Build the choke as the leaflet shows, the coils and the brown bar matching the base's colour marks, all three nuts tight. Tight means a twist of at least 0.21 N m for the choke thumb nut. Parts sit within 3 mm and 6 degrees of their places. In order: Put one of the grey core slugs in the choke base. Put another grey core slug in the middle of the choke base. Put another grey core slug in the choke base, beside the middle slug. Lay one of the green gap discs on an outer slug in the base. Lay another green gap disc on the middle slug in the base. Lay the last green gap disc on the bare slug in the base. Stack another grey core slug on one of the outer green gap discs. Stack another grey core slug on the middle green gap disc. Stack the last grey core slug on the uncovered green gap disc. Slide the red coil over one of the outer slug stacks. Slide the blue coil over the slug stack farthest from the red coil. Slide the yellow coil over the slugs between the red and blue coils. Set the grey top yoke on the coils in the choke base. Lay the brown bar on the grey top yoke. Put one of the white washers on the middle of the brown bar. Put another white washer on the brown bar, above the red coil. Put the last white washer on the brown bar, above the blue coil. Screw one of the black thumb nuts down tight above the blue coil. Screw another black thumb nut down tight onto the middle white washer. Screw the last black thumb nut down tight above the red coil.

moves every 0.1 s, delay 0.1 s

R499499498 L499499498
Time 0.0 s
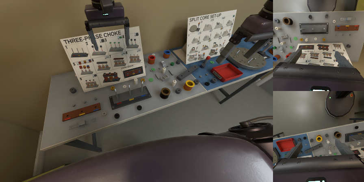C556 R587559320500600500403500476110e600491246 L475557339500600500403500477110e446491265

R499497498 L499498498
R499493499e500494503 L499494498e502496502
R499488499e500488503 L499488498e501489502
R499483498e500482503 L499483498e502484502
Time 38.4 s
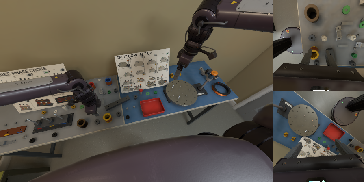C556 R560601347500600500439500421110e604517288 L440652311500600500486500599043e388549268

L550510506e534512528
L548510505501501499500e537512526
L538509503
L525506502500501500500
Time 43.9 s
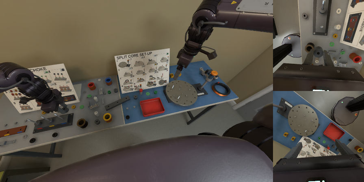C556 R560601347500600500439500421110e604517288 L392636307501600500479500598031e372542240

L469493495500499500500
L481495496
L493497498
hold
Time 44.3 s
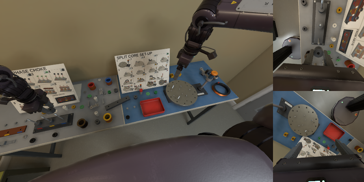C556 R560601347500600500439500421110e605517288 L377634306501600500478500598031e371543235

hold
hold
hold
hold
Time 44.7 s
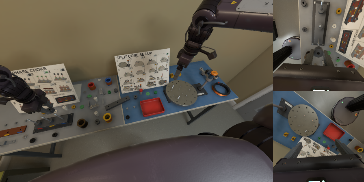C556 R560602347500600500439500421110e604517288 L377634306501600500478500597031e371542235

L502499499
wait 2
L501499499
hold
L500500499
L498504498
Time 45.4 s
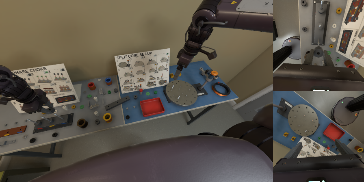C556 R560601347500600500439500421110e604517288 L377634306501600500478500598031e371543235

L495509497
L494513497
L495514497500500501500
L498511498
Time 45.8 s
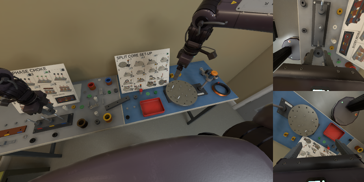C556 R560601347500600500439500421110e604517288 L375637305501600500478500597031e371544235

L500507499
L501506499
L501507499
L501515499
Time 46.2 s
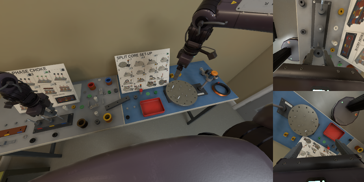C556 R560601347500600500439500421110e604517288 L374642305500600500478500597031e371545236

L501524499e502505510
L501532499e504509514
L501537499e505511516
L501533499
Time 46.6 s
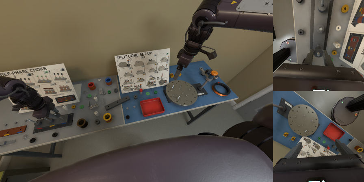C556 R560601347500600500439500421110e604517288 L374653305500600500478500597031e372548240

L501525499
L501515499
L501506499501500500510
L501501499
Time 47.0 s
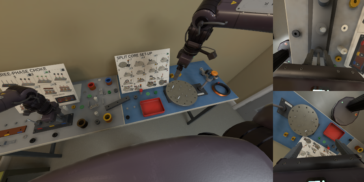C556 R560602347500600500439500421110e604517288 L375665305500600500478500597031e373552243

hold
hold
hold
hold
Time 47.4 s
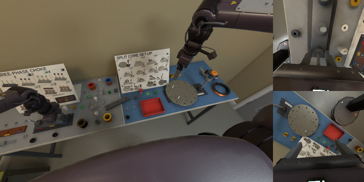C556 R560602347500600500439500421110e604517288 L375666305500600500478500598041e373553244

hold
hold
hold
L500488499
L500474499
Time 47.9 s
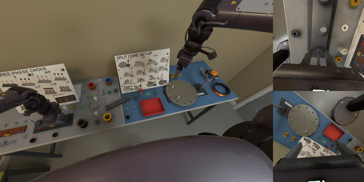C556 R560602347500600500439500421110e604517288 L375666305500600500478500597041e373553244

L501461499
L501453499499500500503
L503452502499501500500
L508458508500503500500
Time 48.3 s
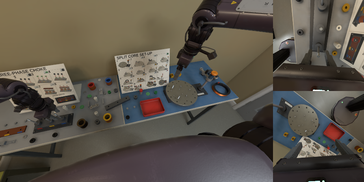C556 R560602347500600500439500421110e604517288 L374650305500600500478500597041e371547238

L516477520500508500500e507488520
L524497531499513500500
L527512535499515500500
L527523534500514500500
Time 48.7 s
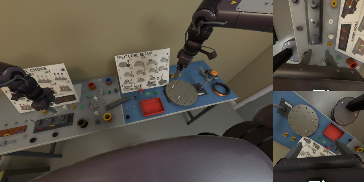C555 R560601347500600500439500421110e604517289 L381639314500600500490500599044e374542246

L524532530501512500500
L521535524501511500500
L516530517501508500500
L511520512501505500500
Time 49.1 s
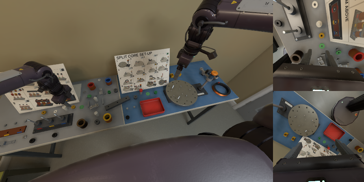C556 R560601347500600500439500421110e604517287 L392653327500600499509501600044e383548261

L505510506501503500500
hold
hold
L499499499500500500500
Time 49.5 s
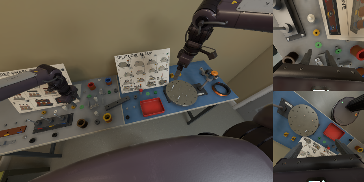C556 R560601347500600500439500421110e604517287 L395659331500600500515500599044e386552266

L500499499
L500501498
L500511498
L500522499
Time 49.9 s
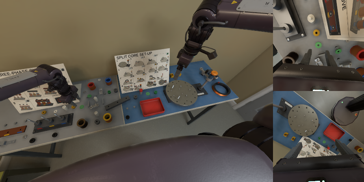C556 R560601347500600500439500421110e604517288 L395659331500600500515500599044e387552266

L500532499
L500536499
L500528498
L500516498
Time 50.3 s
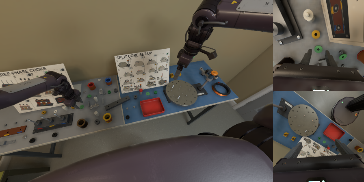C556 R560601347500600500439500421110e604517288 L395672331500600500515500599044e391560269

L500506498
hold
hold
L500499499
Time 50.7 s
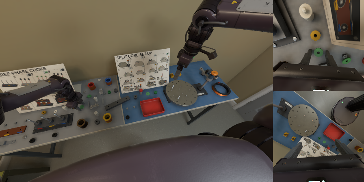C556 R560601347500600500439500421110e604517287 L394677331500600500515500599044e392563270

hold
hold
L500499498500500500481
hold
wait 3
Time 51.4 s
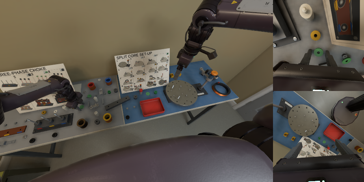C556 R560601347500600500439500421110e604517287 L395677331500600500515500599044e392562270

hold
hold
L500499499500500500493
L500494499e503495503
L500483498500500500504
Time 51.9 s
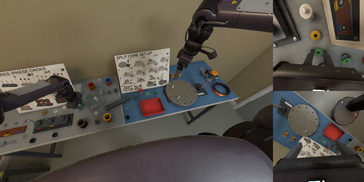C556 R560601347500600500439500421110e604517287 L394676331500600500515500599031e392562270

L500470499
L500458498
L496452496500499500500
L488453491500498500500
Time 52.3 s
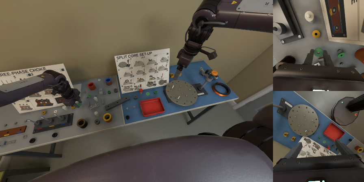C556 R560602347500600500439500421110e604517287 L394664331500600500515500599031e388555267

L479459485500496499500
L471465480500494499500
L465473476499493500500e487486478
L462481474499493500500e489490479
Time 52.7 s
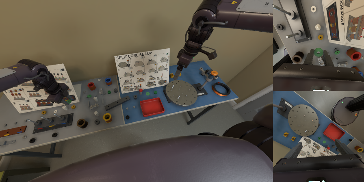C556 R560602347500600500439500421110e604517288 L386646325500600501508499600031e380545257

L460487473500492500500e489494477
L459492473500491500500e490499478
L458494472500492500500
L458495472500492500500
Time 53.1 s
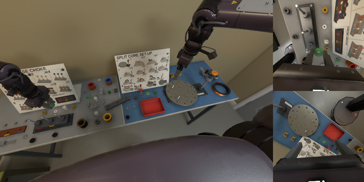C556 R560601347500600500439500421110e604517288 L368639314501600500496500600031e374542245

L459495472500491501500
L459495472500491501500
L464495476500493500500
L474496482500495500500
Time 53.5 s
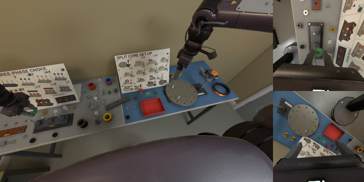C556 R560601347500600500439500421110e604517288 L349638302500600500483500599031e371543235

L485497489499497501500
hold
hold
hold
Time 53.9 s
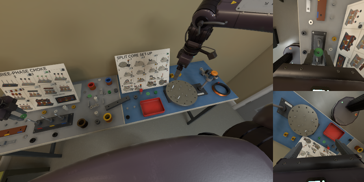C556 R560601347500600500439500421110e605517288 L341637297500600500478500598031e371544233

hold
hold
L498504498
L495509497
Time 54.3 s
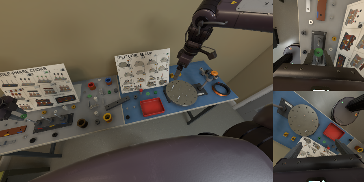C556 R560601347500600500439500421110e604517288 L341637297500600500478500598031e370544233

L495513497501500500500
L496515498
L498511498
L501507499
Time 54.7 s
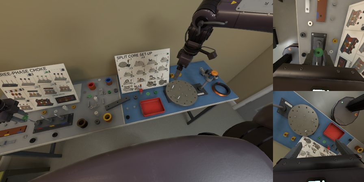C556 R560601347500600500439500421110e604517288 L339642297500600500478500598031e371546235

L502506499
L501507499
L501512499
L501518499
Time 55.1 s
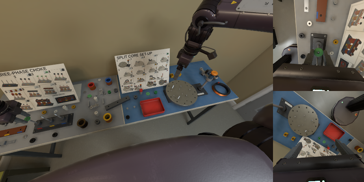C556 R560601347500600500439500421110e604517288 L338646297500600500478500598031e371547236

L501524499
L501527499
L501524499
L502518499
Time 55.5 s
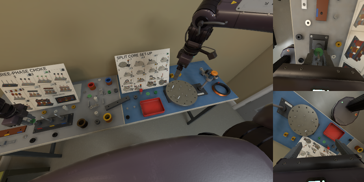C556 R560601347500600500439500421110e604517288 L338657297500600500478500598031e372552239

L501511499
L501505499500500500510
hold
hold
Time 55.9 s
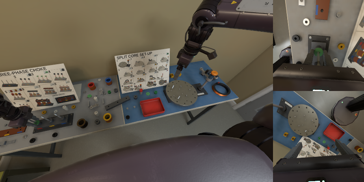C556 R560601347500600500439500421110e605517288 L338663297500600500478500598031e373555241

hold
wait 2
L501499499
hold
hold
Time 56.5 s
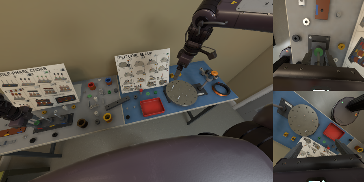C556 R560601347500600500439500421110e605517288 L338663297500600500478500598041e373555241

L501488499
L501476499
L501464498
L502455498
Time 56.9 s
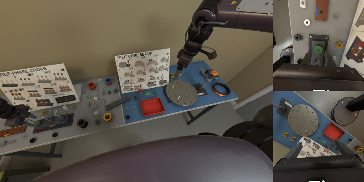C556 R560601347500600500439500421110e605517288 L339656297500600500478500598041e372552239

L506450499
L512452500
L523459502
L533465504
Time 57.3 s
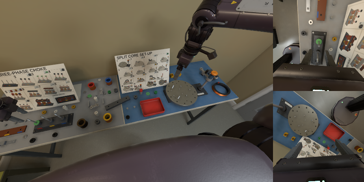C556 R560601347500600500439500421110e605517288 L342636297500600501478499598041e370545232

L539469505
L542471504e501487498
L542472504e502484501
R500501499500500500460 L542471505e503482504
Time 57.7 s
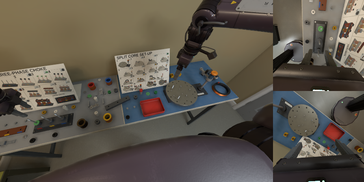C556 R560601347500600500439500421110e604517288 L359622299500600500478500598041e370541227

R494509501500500500460 L542472504e505477508
R488519504500500500460 L541472504e507473509
R480530507e486512521 L540473505e508474510
R474538509e483520527 L539474505e509476511
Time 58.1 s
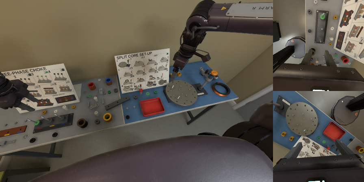C555 R556607349500600500439500421109e602517291 L377610302500600501478499598041e371532229

R472542509501501500460e481524528 L531479503e508482510
R472542509501501501460e480527527 L522485501e506487508
R471541509501500501471e476527526 L511492500
R471541509e473526524
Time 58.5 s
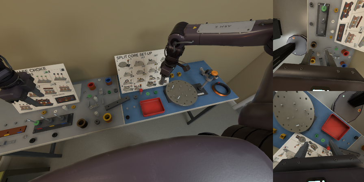C556 R545624352500600500438500421068e594527302 L388602303500600500478500598041e374524231

R471541509e472531522
R471542509
R472542509 L501499499
R473539509
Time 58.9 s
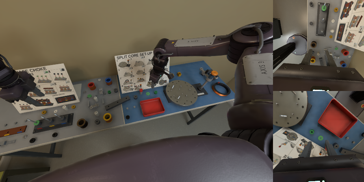C556 R531646358500600500438500421044e582540312 L389601303500600500478500598041e375523231

R479531507
R486521505500501500500
R494510502
R499502499
